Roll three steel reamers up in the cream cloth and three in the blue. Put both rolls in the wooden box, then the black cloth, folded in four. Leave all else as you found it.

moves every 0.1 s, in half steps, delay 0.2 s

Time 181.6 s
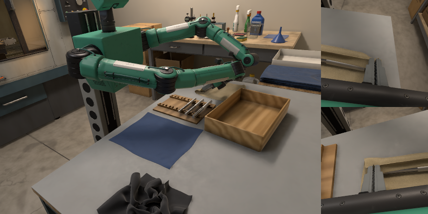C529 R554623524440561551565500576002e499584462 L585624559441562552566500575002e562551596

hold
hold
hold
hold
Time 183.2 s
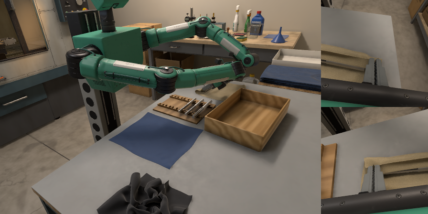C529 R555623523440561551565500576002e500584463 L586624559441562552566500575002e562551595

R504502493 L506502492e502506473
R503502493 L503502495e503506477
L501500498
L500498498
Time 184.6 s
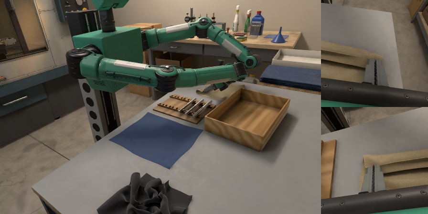C529 R557624521440561551565500576002e500583465 L588625557441562552566500575002e562551591

R496498499500500500510 L498498500500500500510
R496498499500500500505 L498498500500500500505
R496498499500500500508
L496498499502500500507
hold
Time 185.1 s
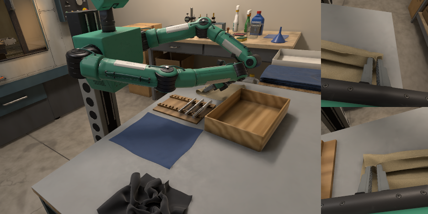C529 R557624521440561551565501576008e500583465 L588625557441562551566500575005e562551591

hold
hold
hold
hold
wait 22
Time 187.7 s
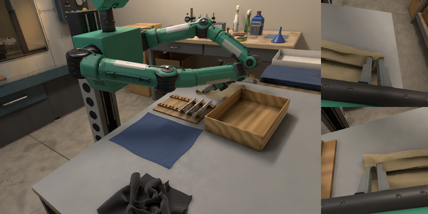C529 R556624521440561551565501576012e500583465 L588626557441562552566499575012e562551591

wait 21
R498496499500500498504 L498496499498500500504
R499496496 L501494496498500499500
R503494493497500497500 L505492495497500497500
R506492490495500495500 L506492492497500495500
R506490490494500493500 L508490490496498493500
R506488490494500493500 L508488490494498493500
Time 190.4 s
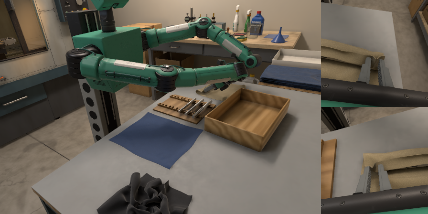C529 R558624520441564550565501576016e500582465 L589625556442564551566500575016e562551591

R504486491494500491500 L506484492492500492500
R500480492489500486500 L503480495489500486500
R496476493486500483500 L499476496486500483500
R495474495485500481500 L499474496485500481500
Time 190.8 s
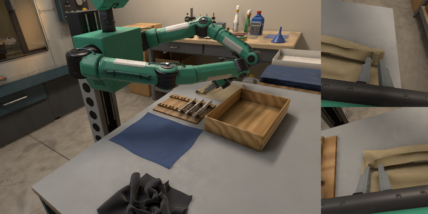C529 R560622519445569547565500576016e500578462 L591623554445569547565500576016e561548593

R497478495486500485500 L500476498486500483500
R499480496489500488500 L500480498489500488500e492478520
R498488499494500491500 L500486498492500492500
hold
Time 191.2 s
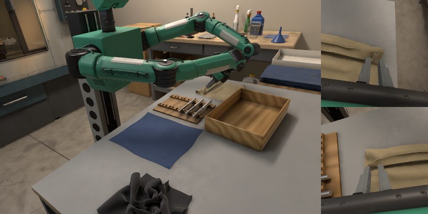C529 R559617518454580539565501576016e499573456 L591618554455580539565500576016e560541601

R497496497
hold
hold
hold
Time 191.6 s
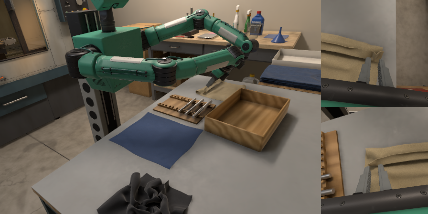C529 R560616517456582537565500576016e499572455 L592617554457582537565500576016e559540602

R495498503497500497503 L494498501497500497503
R493498506492502492510 L492496502494502491510
R493496512486502485500 L486496503486502485500
R491494514482502477508 L482494502480502478508
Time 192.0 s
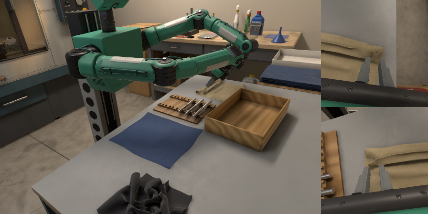C529 R559616518459584535566501576026e499571454 L591617554459584536566500575026e559540605

R490494519478502475500 L480494503478502475500e486498569
R490494519478502475505 L480492501478504475506e485510574
R490496519478502475500 L480496503478504475500
R489500515480502478500 L482498504480502478500
